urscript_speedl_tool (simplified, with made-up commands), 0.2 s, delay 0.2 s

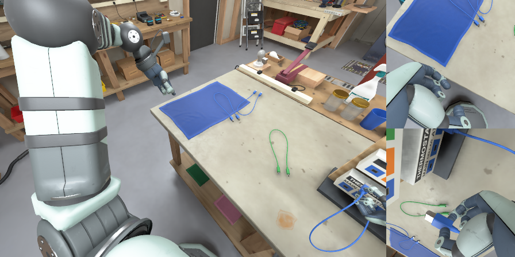R 499 482 181, -18 5 98, 1 100 -4, 4, tips 15 27 91, 15 48 92, 5 38 53, -8 36 47. L -63 332 442, 57 57 -59, 1 -72 -69, 19, tips 14 -17 90, 14 -62 91, 5 -36 63, -8 -34 56. Base. Head 32 49. Camera 684, 0 75 66, 100 0 0

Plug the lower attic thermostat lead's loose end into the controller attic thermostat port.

right: speedl(in_tool([0.063, -0.001, 0.038, 0.00, 0.00, 0.00]), a=5)
right: rq_move(255)
right: set_thumb([0.000, 0.000, 0.000])
right: set_index([0.000, 0.000, 0.000])
right: set_middle([0.000, 0.000, 0.000])
right: set_ring([0.000, 0.000, 0.000])
left: speedl(in_tool([0.000, 0.000, 0.000, 0.00, 0.00, 0.00]), a=5)
left: rq_move(194)
left: set_thumb([0.000, 0.000, 0.000])
left: set_index([0.000, 0.000, 0.000])
left: set_middle([0.000, 0.000, 0.000])
left: set_ring([0.000, 0.000, 0.000])
set_base([0.000, 0.000, 0.00])
set_head([0.00, 0.00])
